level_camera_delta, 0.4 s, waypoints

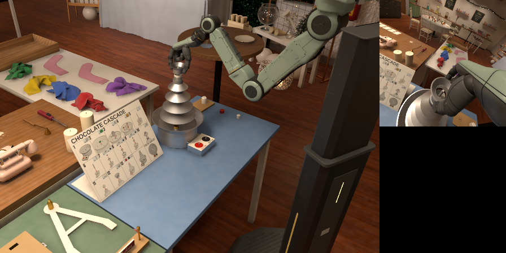R -35 708 1531, -13 97 -18, -80 0 59, 35, tips 21 20 148, 20 94 149, 8 54 76, -13 51 67. Base. Camera 1113, 2 56 83, 100 -3 0

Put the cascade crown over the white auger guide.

R501509500499500500485t501516498i501485499m500499500r500499501 B500500500
